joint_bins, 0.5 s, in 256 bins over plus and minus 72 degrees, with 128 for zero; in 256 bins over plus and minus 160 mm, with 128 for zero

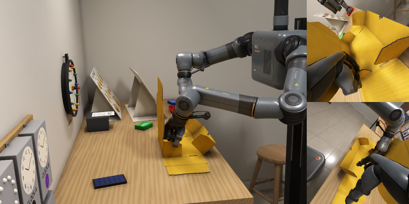R joints 53 52 -54 123 75 -77 -5, 466 -42 937, -2 -26 -97, 17 95 -26, 65, tips 17 -11 123, 28 99 126, 6 44 75, -13 40 67. L joints 27 48 -29 101 70 -69 -56, 590 211 844, 25 14 -96, -12 99 12, 0, tips 17 -37 106, 24 -52 108, 6 -45 63, -14 -43 57. Torso joints 645. Base. Camera 812 1452 1331, -12 -97 -23, -99 13 -5

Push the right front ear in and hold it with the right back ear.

128 134 130 134 135 122 120 174 128 128 128 128 128 128 128 128 128 128 128 128 128 128 128 128 128 128 128 1 128 128 128 128 128 128 128 128 128 128 128 128 128 128 128 128
